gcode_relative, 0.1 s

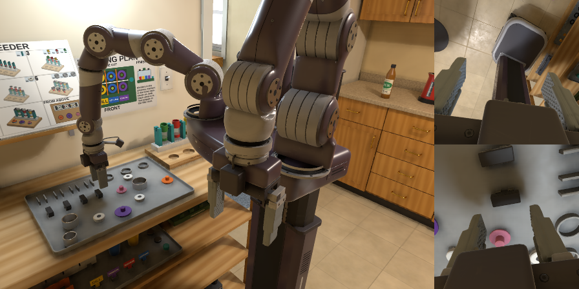R 344 -440 949, -1 0 -100, 11 -99 0, 55. L 280 255 1214, -1 0 -100, 29 -96 0, 94. Base. Camera 551 548 1538, -54 -73 -42, -81 58 3

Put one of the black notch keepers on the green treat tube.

T1 G91 G1 X1.0 Y0.7 Z-1.7
